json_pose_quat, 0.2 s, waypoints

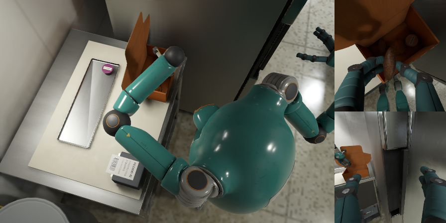R 7 -502 288, 100 0 -7, 0 -100 0, 126, tips 0 -75 146, 12 74 147, -12 74 147. L 428 -76 168, 36 -7 -93, -26 -96 -2, 21, tips 0 19 145, 12 -19 147, -12 -21 146. Base. Camera 28 383 1186, 24 -31 -92, -78 -63 1
{"right": {"position": [0.007, -0.502, 0.288], "rotation": [0.003, 0.732, 0.000, 0.681], "gripper": 0.126, "thumb": [0.000, -0.075, 0.146], "index": [0.012, 0.074, 0.147], "middle": [-0.012, 0.074, 0.147]}, "left": {"position": [0.428, -0.076, 0.168], "rotation": [0.013, 0.974, -0.133, 0.184], "gripper": 0.021, "thumb": [0.000, 0.019, 0.145], "index": [0.012, -0.019, 0.147], "middle": [-0.012, -0.021, 0.146]}, "base": [0.000, 0.000, 0.000]}

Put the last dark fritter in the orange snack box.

{"left": {"position": [0.450, -0.115, 0.162], "rotation": [-0.017, 0.978, -0.090, 0.187], "gripper": 0.006, "thumb": [0.000, 0.011, 0.142], "index": [0.012, -0.012, 0.144], "middle": [-0.012, -0.016, 0.145]}}
